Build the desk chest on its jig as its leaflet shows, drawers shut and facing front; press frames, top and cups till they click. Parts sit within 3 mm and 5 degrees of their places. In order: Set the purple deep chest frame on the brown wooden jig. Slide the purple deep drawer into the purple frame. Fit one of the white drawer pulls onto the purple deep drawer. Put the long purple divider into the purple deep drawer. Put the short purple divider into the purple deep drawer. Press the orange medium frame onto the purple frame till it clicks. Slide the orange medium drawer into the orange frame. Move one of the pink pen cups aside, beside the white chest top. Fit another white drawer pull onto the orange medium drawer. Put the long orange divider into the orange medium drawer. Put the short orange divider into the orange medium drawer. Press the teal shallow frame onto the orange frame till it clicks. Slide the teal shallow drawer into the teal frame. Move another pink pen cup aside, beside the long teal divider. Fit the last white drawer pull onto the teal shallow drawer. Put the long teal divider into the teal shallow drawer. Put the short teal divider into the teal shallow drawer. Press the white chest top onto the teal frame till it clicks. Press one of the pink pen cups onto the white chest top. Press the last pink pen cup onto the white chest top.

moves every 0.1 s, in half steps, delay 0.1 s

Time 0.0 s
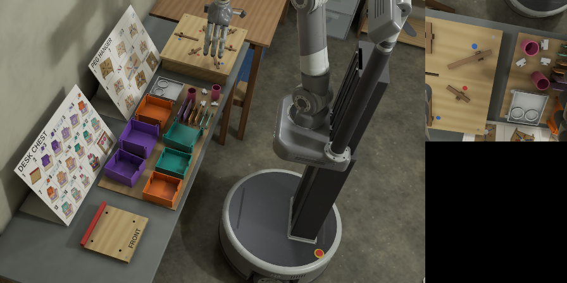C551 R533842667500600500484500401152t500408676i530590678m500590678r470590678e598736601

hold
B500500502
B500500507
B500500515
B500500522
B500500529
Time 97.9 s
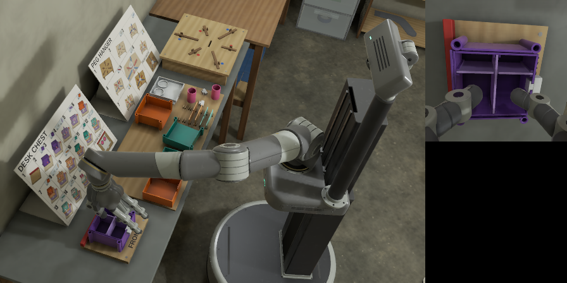C551 R449875471510599497596490475050t500463676i530616664m500536678r470616664e539787468

R516466592500470500500t500471500m500528500
R519476611501464503500t500470500i500503497m500528500r500504497
R521488618501462503500t500471500i500502498m500527500
R522494620501462503500t500475499m500524499
R519500621499462502500t500483499
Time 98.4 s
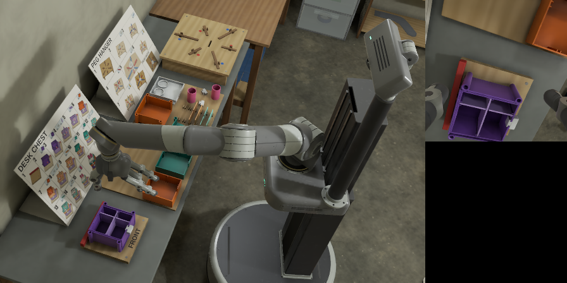C551 R454868499508600500599492506137t500419677i530624657m500580679r470625657e541773478

R522500620499462502500t500492499
R523500618501462503500
R521500618501462503500t500499500
R520500619501462503500
R521500622499464502500
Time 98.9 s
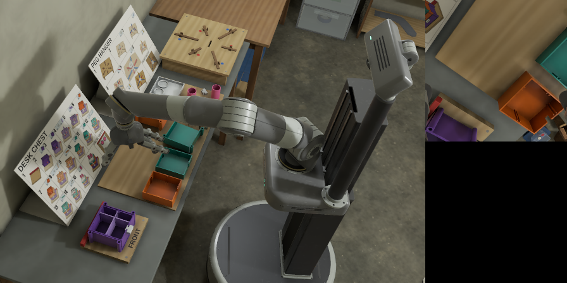C551 R460868533505600502590495543152t500407676i530624657m500591678r470625657e540764494

R523500618499464502500
R520500619499462502500
R520500619499462502500
R522500620499462502500
R522500620499462502500
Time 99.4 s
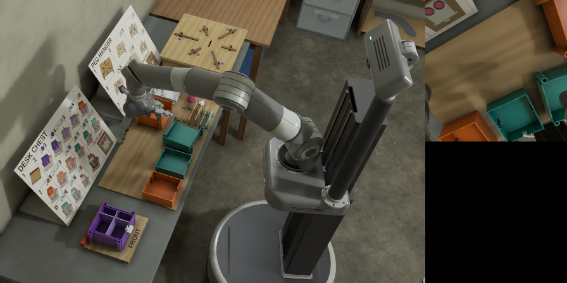C551 R465869567503600502568497573152t500407676i530624657m500591678r470625657e537760514

R522500620499462504500
R520502619499462504500
R520506613499464502500
R517514599497470501500
R513520576499476502500
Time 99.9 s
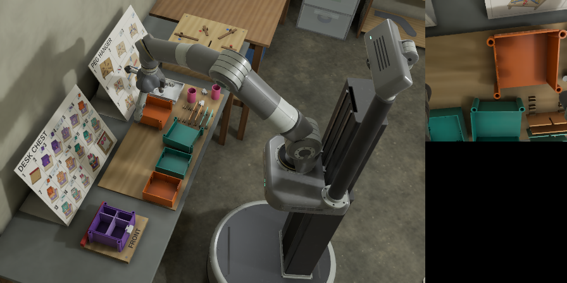C551 R471870599501600500537499593152t500407676i530624657m500591678r470625657e534762536

R509528544500486500500
R502532516500494500500
R499534504
R501530503
R502516501
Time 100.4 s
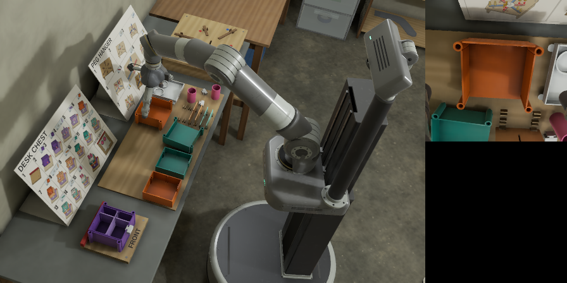C551 R472878608501600499528500596152t500407676i530624657m500591678r470625657e532767542

hold
hold
hold
Ri500500501
Ri500494505r500494505
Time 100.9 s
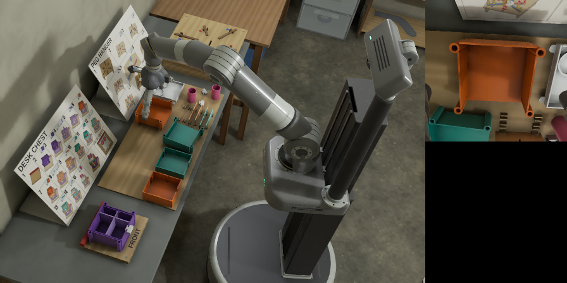C551 R472879608500600500528500596152t500407676i530625657m500591678r470625657e531767542

Ri500482514r500482513
Ri500478516r500472518
Ri500477513r500473516
Ri500486506r500482509
hold
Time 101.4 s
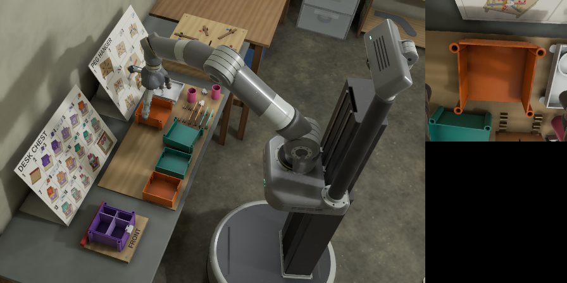C551 R472879608500600500528500596152t500407676i530592679m500591678r470594677e531767542

hold
Ri500501499
R500502500t500506500i500494500m500493501r500494500
R501504498t500512500i500487500m500487501r500488500
R501506498m500488500r500489499
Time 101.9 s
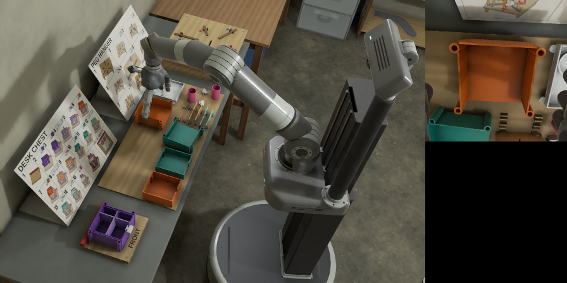C551 R473880608500600500528500596147t500414677i530584679m500583679r470583679e531767542

R500506500t500509499i500490499m500490499r500489499
R502506501t500507499i500497499m500497499r500496499
R502506501502500501500i500496500m500497500r500496501
R501506498t500501501i500497501m500496501r500496501
R501506498t500496500i500499500m500499500r500499500
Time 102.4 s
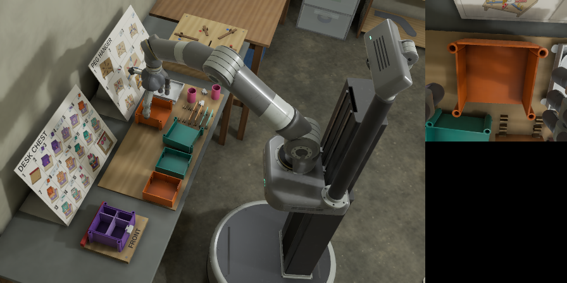C551 R473882608500600500528500596127t500423676i530574678m500573678r470573678e531767542

R500506500t500502500i500498500m500498500r500498500
R500506500499502502500t500519502i500491501m500491501r500491501
R500506500t500503500i500501500m500500499r500501500
R502506501t500499499i500502500m500503500
R501508498i500504499
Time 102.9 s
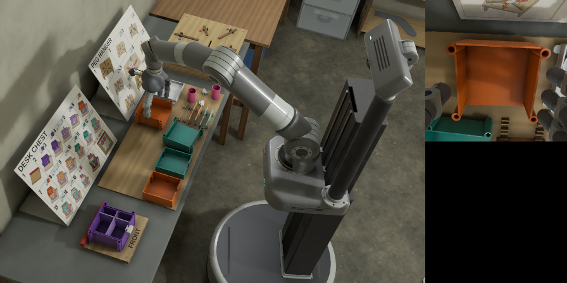C551 R473884608499600500529500596119t500428677i530571679m500570678r470570679e531768542

R501512498m500502500
R500518500
R500530500e486518497
R500538500e486520499
R500532500
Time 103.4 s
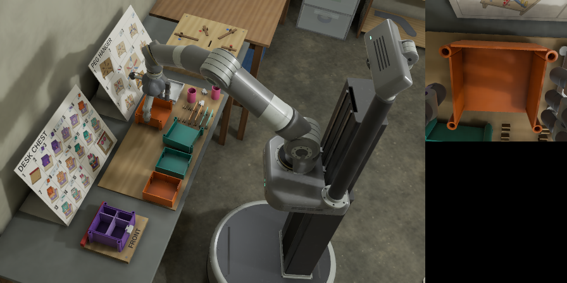C551 R473890607500600500529500596123t500426676i530572678m500572678r470572678e528771542

R502518501
R500508500
hold
hold
Rt500503500i500498500m500499500r500499500
Rt500506500i500495500m500496500r500496500
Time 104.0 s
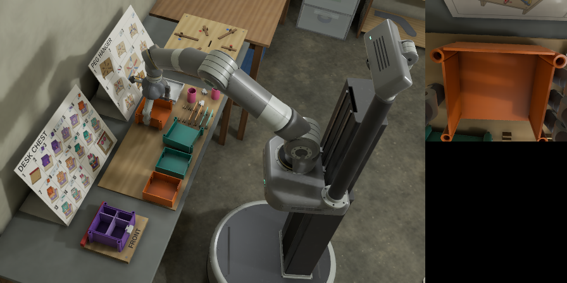C551 R473893608499600500529500596123t500426676i530572678m500572678r470572678e527772542

Ri500495500m500496500
Rt500503500i500495500m500496500r500496500
Ri500495500m500495500r500495500
Rt500501500i500495500
Rt500502500i500495500m500495500r500495500
Rt500498500i500499500m500495500r500495500
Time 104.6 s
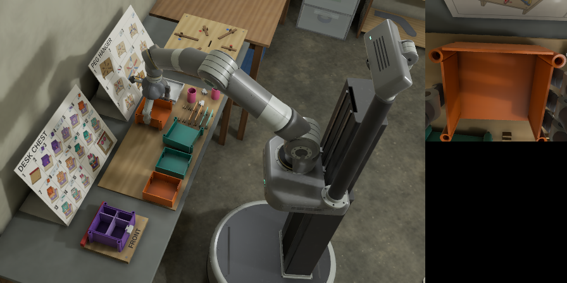C551 R473893608499600500529500596112t500431676i530565678m500565678r470566678e527772542

Rt500501500i500499500m500499500r500499500
Rt500518501i500491501m500493501r500493501
Rt500535499i500483501m500485501r500485501
Rt500543496i500478500m500479500r500479500
Rt500541496
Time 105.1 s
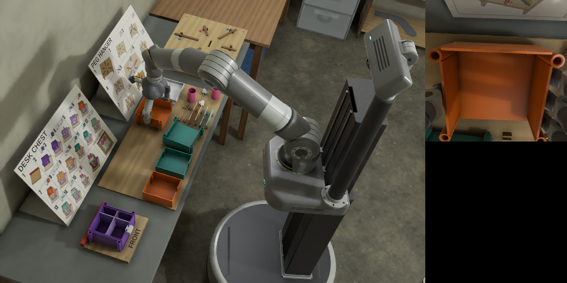C551 R473893607499600500529500596107t500433676i530563678m500563678r470564678e527772542

Rt500542495i500475499m500477499r500477499
hold
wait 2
R500486500
R501472498
R499454487
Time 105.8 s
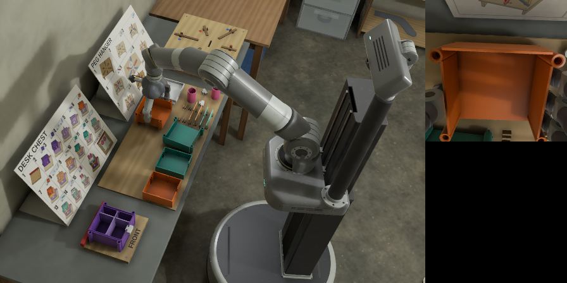C551 R473890607499600500529500596106t500434676i530563678m500563678r470563678e528771542

R496444471
R491444445
R486452421
R483462405
R483472401
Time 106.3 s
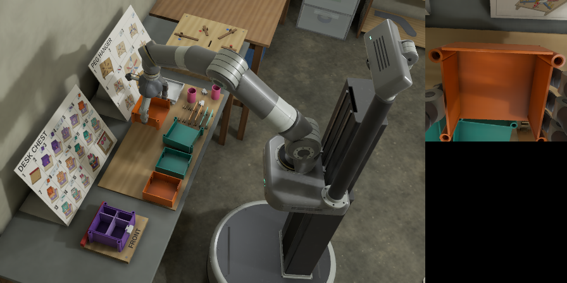C551 R470876590499600500529500596106t500434676i530563678m500563678r470563678e535761530

R482480398
R482484397
R482486397
R482488397
R481488396
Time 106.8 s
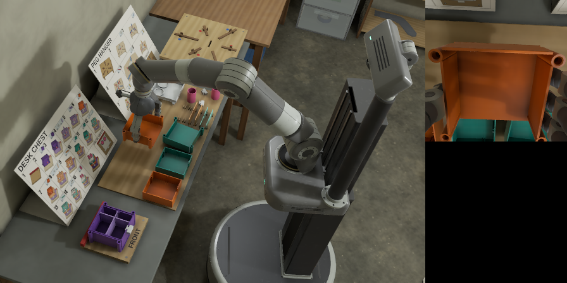C551 R465872561499600501529500596106t500434676i530563678m500563678r470563678e540757515

R482488397
R482488398
R482488398
R482488397
R482486397
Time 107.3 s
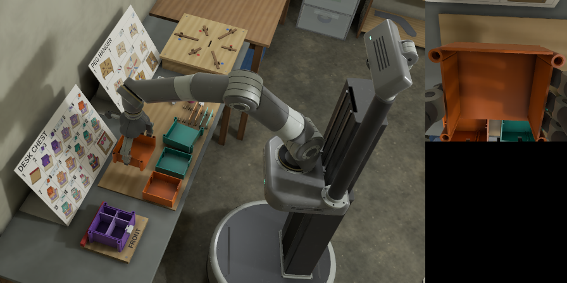C551 R460869532499600500529500596106t500434676i530563678m500563678r470563678e544756503

R482486398
R482488398
R482488397
R482488397
R482488397
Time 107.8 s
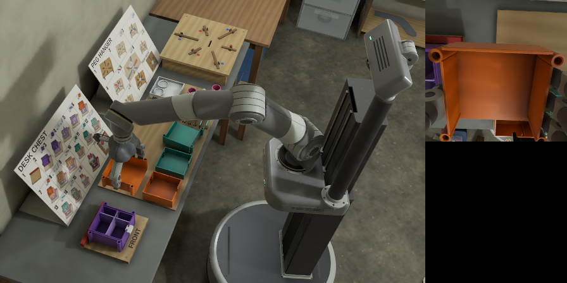C551 R455865503499600501529500596106t500434676i530563678m500563678r470563678e546759492

R482488398e500524457
R482490398500498500500
R482494398
R484502410
R488510427
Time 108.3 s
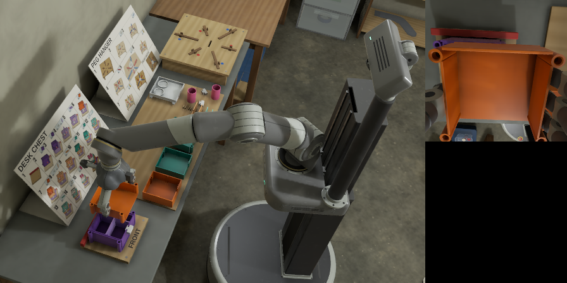C551 R450863476500600501528499596106t500434676i530563678m500563678r470563678e545767481

R492522454
R497532480
R500536496
R500532500
R499518502
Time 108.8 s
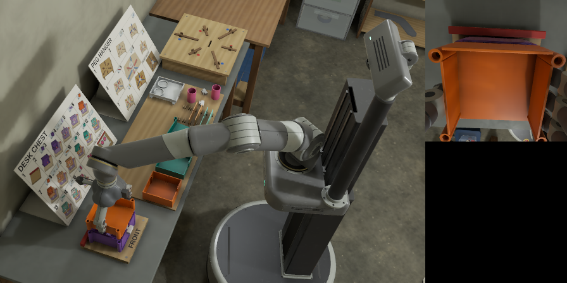C551 R449872469500600501528499596106t500434676i530563678m500563678r470563678e543772477

hold
hold
hold
R501508498
R501516498497502501500
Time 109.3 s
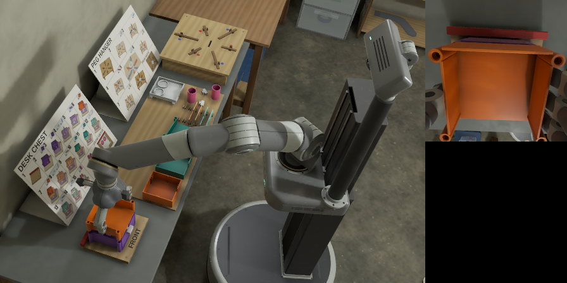C551 R449873469499600500528500596106t500434676i530563678m500563678r470563678e543772477

R501518498
R502514501
R502512501
R500514500
R500514500
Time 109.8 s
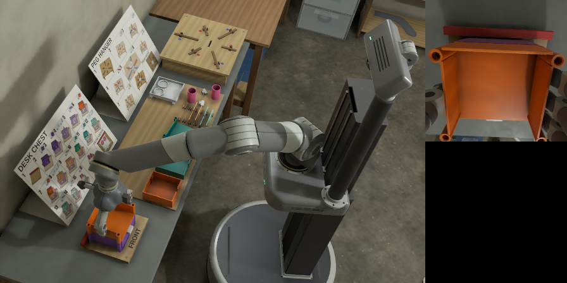C551 R449877469499600500529501596106t500433676i530563678m500563678r470563678e542773477

R500520500
R501526498
R501530498
R501524498
R501520498
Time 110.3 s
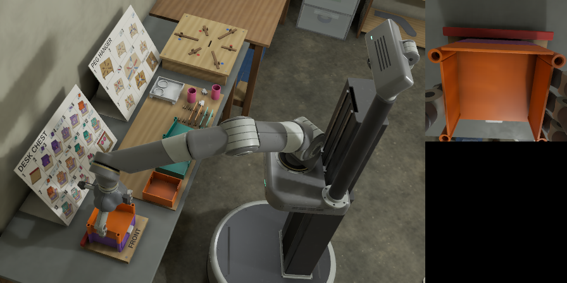C551 R449877469498600500529501596106t500433676i530563678m500563678r470563678e542773477

R501510498
R501502498
R501500498
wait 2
Rt500522500i500488500m500489500r500489500
Rt500499500i500500501m500499500r500499500
Rt500498500i500501500m500501500r500501500
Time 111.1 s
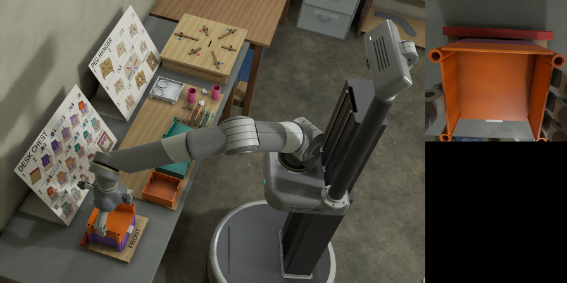C551 R449877469499600500529501596108t500433676i530564678m500564678r470564678e542773477

Rt500497500i500502500m500502500r500502500
Rt500497500i500503500m500503500r500503500
Rt500493500i500507500m500507500r500507500
Ri500509500m500509500r500508500
R499498502t500496500i500505500m500504500r500504500
